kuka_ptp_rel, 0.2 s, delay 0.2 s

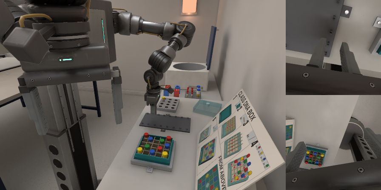R joints 145 59 -134 131 -77 23 -148, 381 -399 1241, 0 0 -100, -84 -55 0, 110. L joints 82 18 -122 126 -65 -26 19, 333 159 943, 0 0 -100, 8 -100 0, 28. Torso joints 906. Base. Camera 567 -594 1391, -33 86 -39, 94 35 -3

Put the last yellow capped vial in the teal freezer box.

R: PTP_REL {A1 -0.02, A2 0.13, A3 -0.06, A4 -0.01, A5 -0.02, A6 -0.09, A7 -0.11}
L: PTP_REL {A1 -0.31, A2 11.13, A3 -0.36, A4 0.84, A5 1.75, A6 -0.91, A7 -11.19}
